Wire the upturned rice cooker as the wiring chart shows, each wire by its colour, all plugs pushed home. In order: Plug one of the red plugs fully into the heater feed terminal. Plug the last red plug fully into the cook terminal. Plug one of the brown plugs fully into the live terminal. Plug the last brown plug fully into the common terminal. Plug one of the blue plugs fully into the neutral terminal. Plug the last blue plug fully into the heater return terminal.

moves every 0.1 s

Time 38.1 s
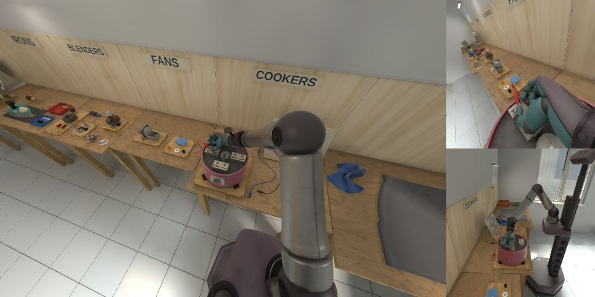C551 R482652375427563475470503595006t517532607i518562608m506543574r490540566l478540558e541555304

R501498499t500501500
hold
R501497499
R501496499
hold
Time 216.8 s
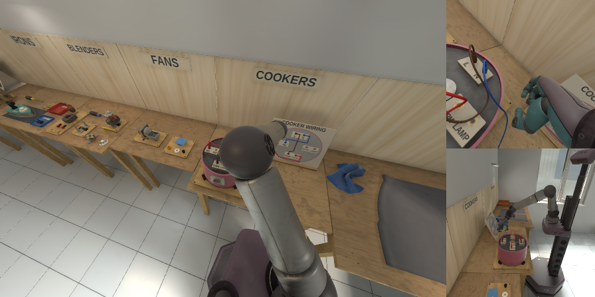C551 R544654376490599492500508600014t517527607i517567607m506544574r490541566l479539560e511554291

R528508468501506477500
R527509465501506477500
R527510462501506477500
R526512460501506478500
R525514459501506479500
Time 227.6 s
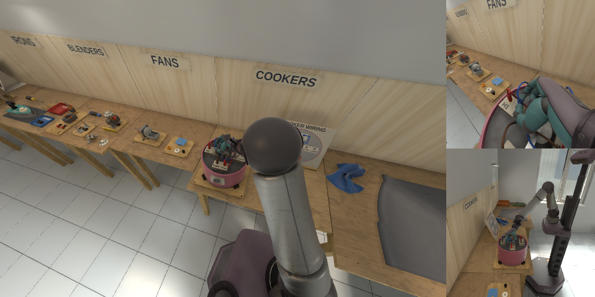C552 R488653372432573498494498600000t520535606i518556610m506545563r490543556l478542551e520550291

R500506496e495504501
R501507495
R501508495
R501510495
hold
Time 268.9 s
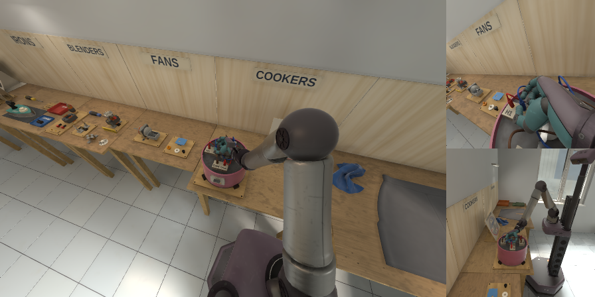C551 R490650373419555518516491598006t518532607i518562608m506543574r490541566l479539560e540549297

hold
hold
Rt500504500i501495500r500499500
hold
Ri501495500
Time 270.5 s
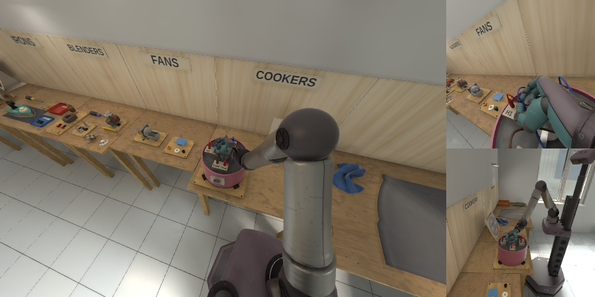C551 R490650373419555518516491598000t518537606i519556608m507543566r491539559l479539553e539548297

Rt503523484i505478484m500500497r499501498l500501499
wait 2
R501500498t503524482i505477482m500501499r500502499l500501499
Rt503525482
R501502497i506476482l500501499
R500504497i505476481m500501499r500502499
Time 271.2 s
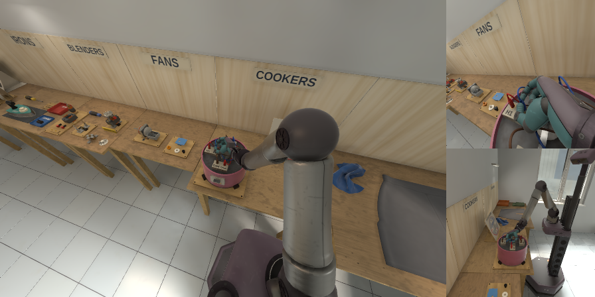C551 R490650372419555518516491598000t518537606i519556608m507544563r490542556l478541551e539548297

R500506497
R501508497
R501508498
hold
hold
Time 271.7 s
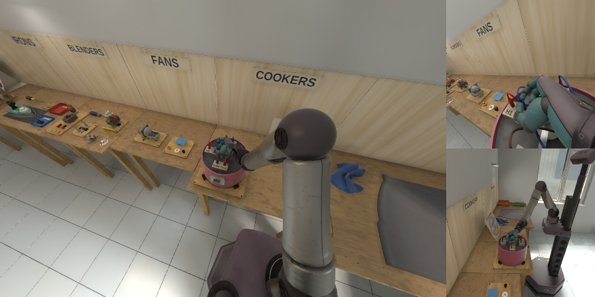C552 R487653371418555519516490598000t519537605i519556607m507545562r490543556l478541551e536552297

hold
R501507497
hold
R501508497
hold
R501509497
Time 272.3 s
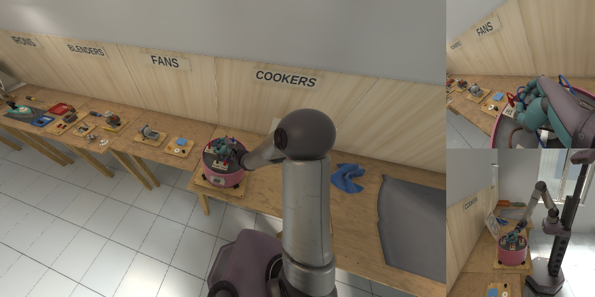C552 R486653371419555519516490598000t520537605i519556607m507545562r490543556l478541551e536552297

R501510497
hold
hold
hold
R502509496499500500500t502526482i506474479
Rt502527480i506473477
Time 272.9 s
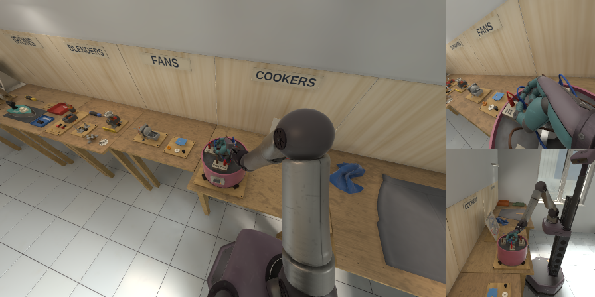C552 R486654371419555519516489598000t520538604i519556607m507545562r490543556l478541551e536552297

R502510496t502528480
R502511496i507472477
R502511496
R502512497
R502511497
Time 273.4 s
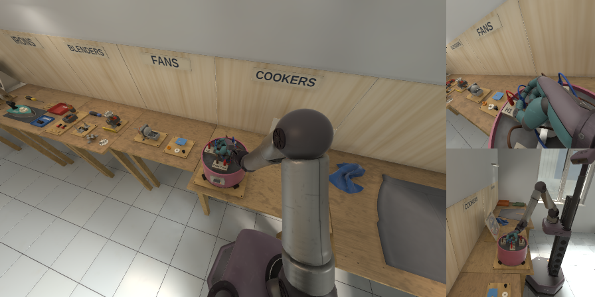C552 R486654371418555519516489598000t523541603i518559608m507545562r490543556l478541551e536553298

hold
hold
R502507497
R502505497t500522482i507470477
R502503497t499516489i506475484m500499503r500499502l500499501
R501502497t496502498i502489494m500498507r500499504l501498505
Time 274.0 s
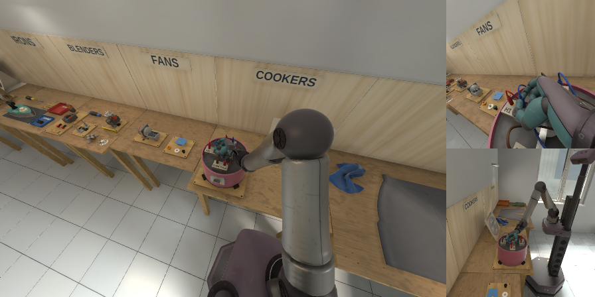C552 R488654371418555518514489598000t524542603i518559608m507545564r490543557l478541551e538552298

R501501497t494492503i500501499m500500508r500496507
R501500497t494490504i500503500m500500509r500498508
Rt494491503i500503500m500500505r500499507
Ri500502500m500499504r499501506l500500502
Rt499499500
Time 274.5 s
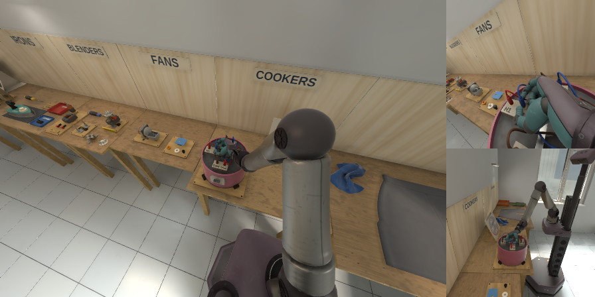C551 R490652372419555518516490598008t516530607i518562608m507543574r490540567l479539557e539550298

Rt501501500
Rr500500501l500500502
Ri500499500
R500496499
R501491500498500498500r500500499
R501487501497500497500
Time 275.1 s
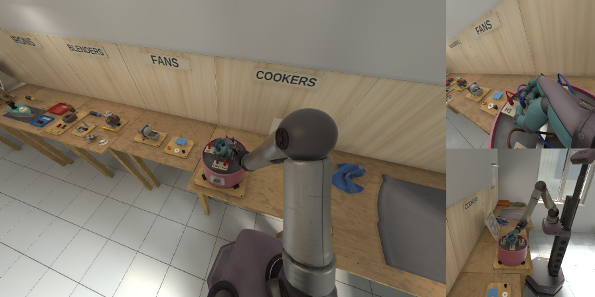C551 R490651372419556518516491598006t517532607i518562608m507543574r490540568l478539559e540549298

R502485502496500497500r501500498
R502487501496500497500
R502491501r500500499
hold
hold
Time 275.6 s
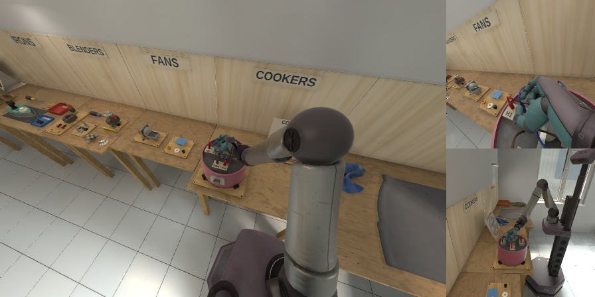C551 R490647373421559515515495599006t518532607i518562608m507543574r490540566l478539559e541545293

hold
hold
Rt500505499i500495500
hold
Rt500504500
Rt500502500i501495500
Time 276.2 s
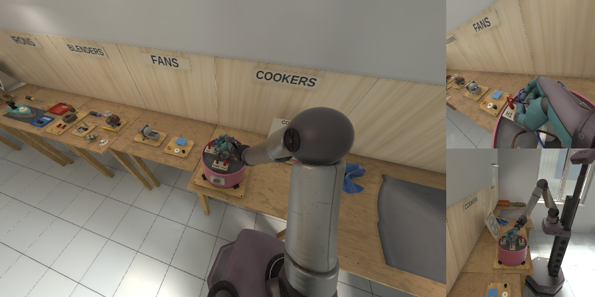C551 R490647373421559515515495599000t518536606i518557608m507543574r490540566l478539559e541545293

Ri501495500
Rt500497500i501495500
Rt500498500i500499500
Rt500504497i500496497m500500498r500500498l501500499
Rt501508496i501495496m500500497r500500497l501500497
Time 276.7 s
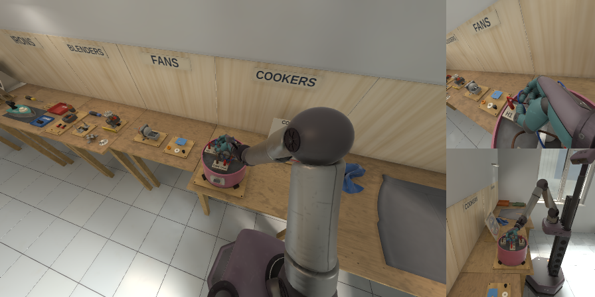C551 R490647373421559515515495599000t518535606i519553608m507543574r490540566l479539559e541545293

Rm500500497
Ri501494497m500500497r500500497
Rm500500497r500500497l501500498
Rt500508496i501493496m500500497l501501498
Rm500500497r500500497l500500498
Rt501509496m500500497r500500497l500500498
Ri502492496m500500497l500500498
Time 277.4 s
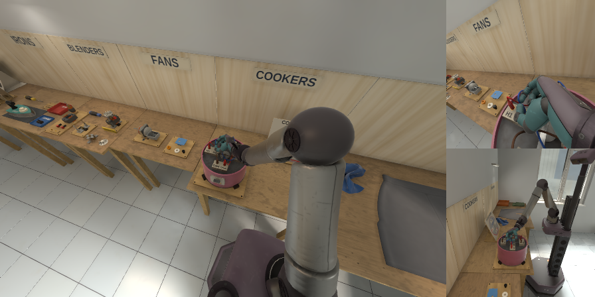C551 R490647373421559515515495599000t518535606i519553608m507543567r490540560l479540554e541545293

Rm500500497r500501497l500501498
Rt500510495i501491495m500500497l500501498
Rm500501498
Rt501511494i499491494r500501499l500501499
Rt501513493i499490493m500501499
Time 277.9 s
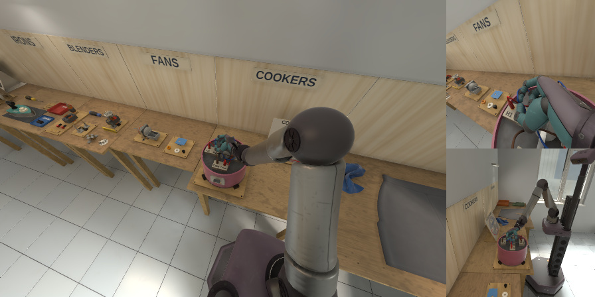C551 R490647373421559515515495599000t518536606i522551608m507544564r490541557l478541551e541545293

Rt502514492i500489492m500501499r500501499
Rt502515492i502488492r499501499
hold
Rr499501499
hold
R501501498
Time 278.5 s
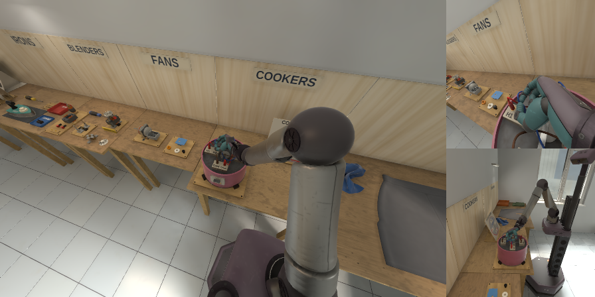C551 R490647373421559515515495599000t519538606i519552608m507545563r489542556l478542551e541545293

R501502498
R500503498
R500505498
R500507498
R500509498
hold
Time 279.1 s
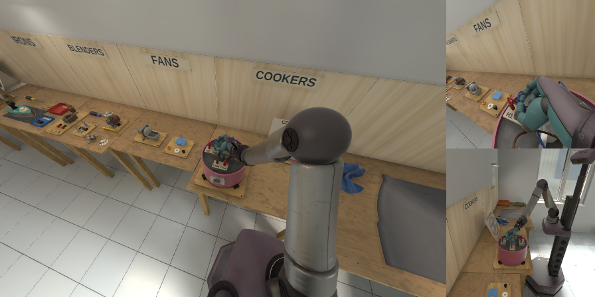C552 R487650372421559516516494599000t519538605i519551607m507545563r489542556l478542551e538548293

hold
hold
hold
hold
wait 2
R502507497
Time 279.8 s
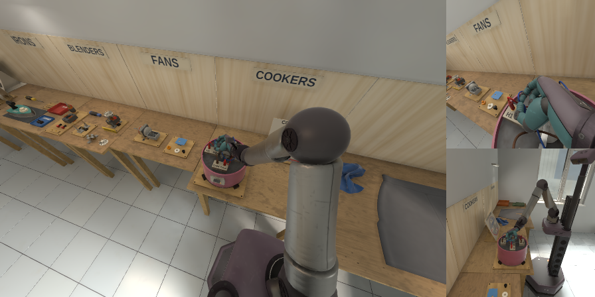C552 R487650372421559516516494599000t519538605i519551607m507545563r489542556l478542551e538549293

hold
hold
hold
hold
hold
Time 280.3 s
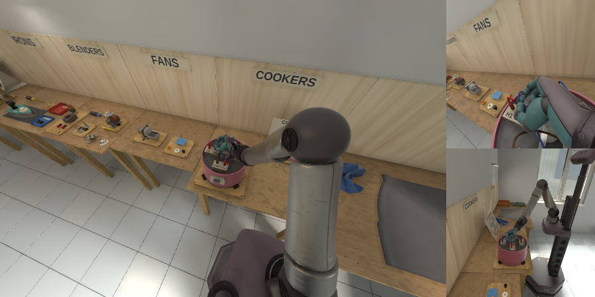C552 R487650372421559516516494599000t519538605i519551607m507545563r489542556l478542551e538549293

hold
hold
hold
hold
hold
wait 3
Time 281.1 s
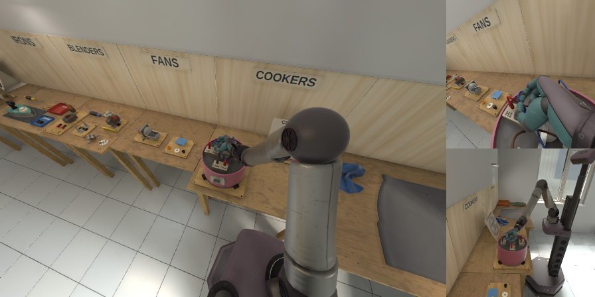C552 R487651372421559516516495599000t519538605i519551607m507545563r489542556l478542551e538549293

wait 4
R501505498
R501506497
R501508497
R501509497
hold
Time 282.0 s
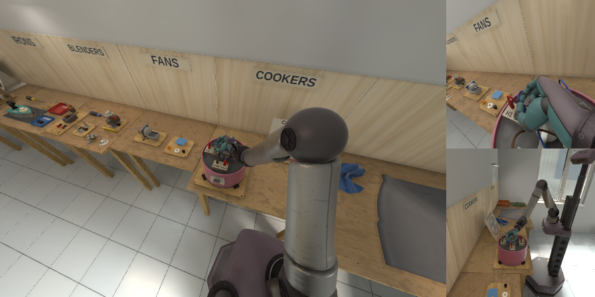C552 R487651372421559516515494599000t519538605i519551607m507545563r489542556l478542551e538549294

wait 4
R502509498
R502510498
R502511498
hold
R502511498
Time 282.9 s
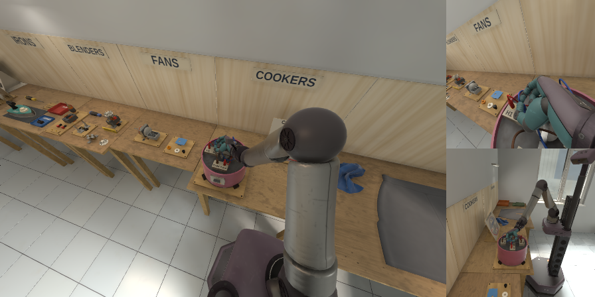C552 R487651372421559516515494599000t520538604i519551606m507545563r489542556l478542551e537549294

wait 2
R502508498
R502505498t500513494r500501500
R502503498t499509497i501493496m500500502r500500502l500500501e497500500
R502502497t499501500i500503499m500499504r501498506l500499503
R502501497t498495502i499509501m499499509l501497506
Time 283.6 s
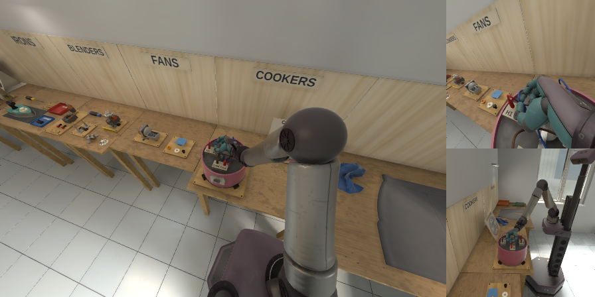C552 R487651371421559516516495599000t519538605i519554607m507544565r490541559l478541553e537549293

R502500498t498493502i498510501m499500506r500498507l501498507
Rt498493502i498509501m500500506
Rt498494501i499506501m500500502r500500504
Rt499498500m500500502l500500501
Rt500501500m500500502
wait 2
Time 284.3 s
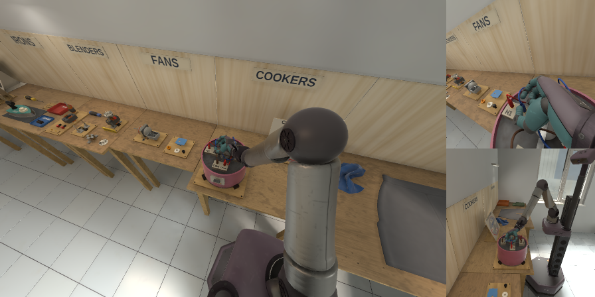C552 R488650372421559515514495599007t517532607i518564608m506544574r490540566l478539559e538548294

R500499499i499499500
R504497498
R512493496
R521487494i500499500
R528481493i500498500
R532474491
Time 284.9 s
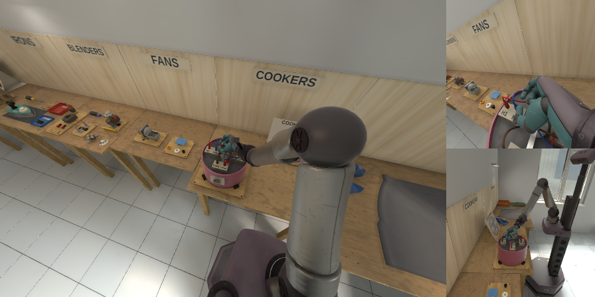C552 R494646370421559515515495599006t517532607i518563608m506544574r490540566l478539559e542545291

R535467489
R537459486t499488501i498512499
R537453484t499486500i499513499
R535450482
R532449482
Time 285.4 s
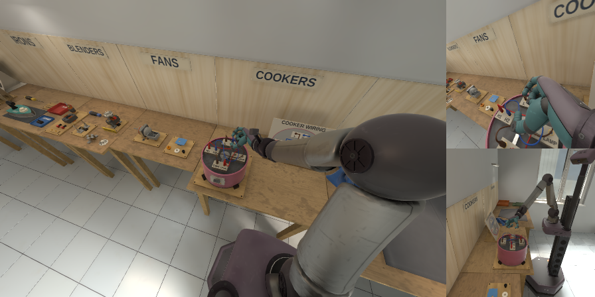C552 R509629365421559515515495599025t516519607i517574607m506544574r490540566l478539559e550536275

R528452482
R523457484
R519464486
R515470488
R511478490
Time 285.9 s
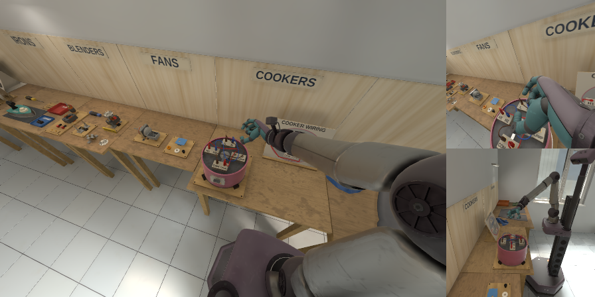C552 R517614359421559516516495599026t516518607i517575607m506544574r490540566l478539559e549531256

R506486493
R503493496
hold
R501498499
hold
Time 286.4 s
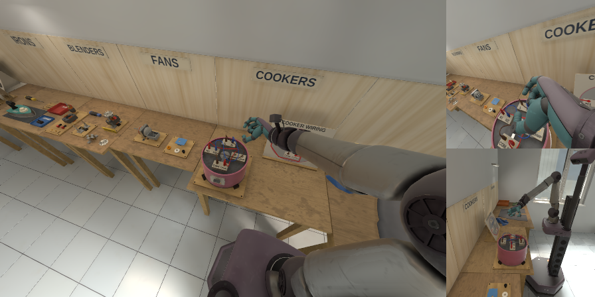C552 R518610359421559515515495599026t516518607i517575607m506544574r490540566l478539559e550530254

hold
hold
hold
hold
hold
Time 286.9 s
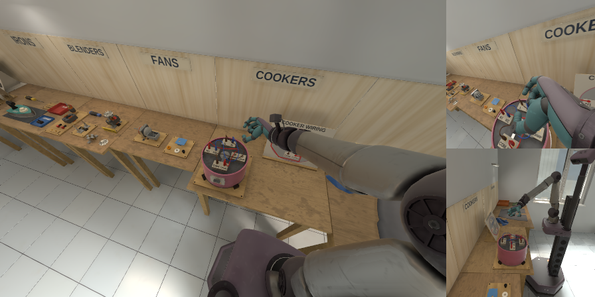C552 R518610359421559515514495599026t516518607i517575607m506544574r490540566l478539559e550530254

done
